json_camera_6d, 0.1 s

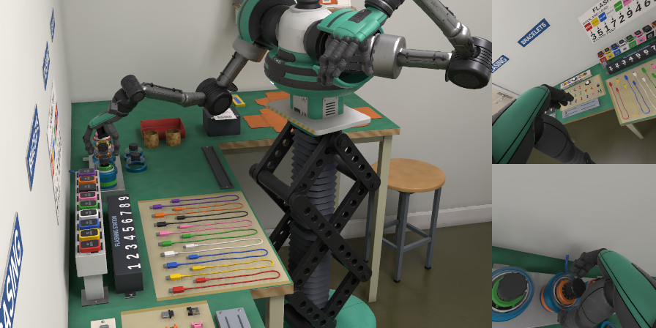R -424 -40 1938, 1 91 41, -97 -9 22, 62, tips 13 8 124, 25 84 125, 6 85 125, -10 41 57, -22 41 52. L 205 -183 1329, 0 92 40, 88 -19 44, 96, tips 15 12 123, 21 -106 124, 4 -106 125, -13 -107 122, -28 -104 102. Base. Camera 1634, 0 -92 -39
{"right": {"position": [-0.424, -0.040, 1.938], "rotation": [-0.241, 0.400, -0.884, -0.971, -0.093, 0.222], "gripper": 0.062, "thumb": [0.013, 0.008, 0.124], "index": [0.025, 0.084, 0.125], "middle": [0.006, 0.085, 0.125], "ring": [-0.010, 0.041, 0.057], "little": [-0.022, 0.041, 0.052]}, "left": {"position": [0.205, -0.183, 1.329], "rotation": [-0.476, -0.350, 0.807, 0.879, -0.185, 0.439], "gripper": 0.096, "thumb": [0.015, 0.012, 0.123], "index": [0.021, -0.106, 0.124], "middle": [0.004, -0.106, 0.125], "ring": [-0.013, -0.107, 0.122], "little": [-0.028, -0.104, 0.102]}, "base": [0.000, 0.000, 0.000]}

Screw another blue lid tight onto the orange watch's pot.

{"right": {"position": [-0.423, -0.039, 1.937], "rotation": [0.252, 0.393, -0.884, -0.968, 0.102, -0.230], "gripper": 0.061, "thumb": [0.014, 0.009, 0.124], "index": [0.024, 0.084, 0.125], "middle": [0.006, 0.084, 0.125], "ring": [-0.010, 0.040, 0.061], "little": [-0.021, 0.040, 0.057]}, "left": {"position": [0.204, -0.183, 1.329], "rotation": [-0.477, -0.349, 0.807, 0.879, -0.185, 0.439], "gripper": 0.096, "thumb": [0.015, 0.012, 0.123], "index": [0.021, -0.106, 0.124], "middle": [0.004, -0.106, 0.125], "ring": [-0.013, -0.107, 0.122], "little": [-0.028, -0.104, 0.102]}, "base": [0.000, 0.000, 0.000]}
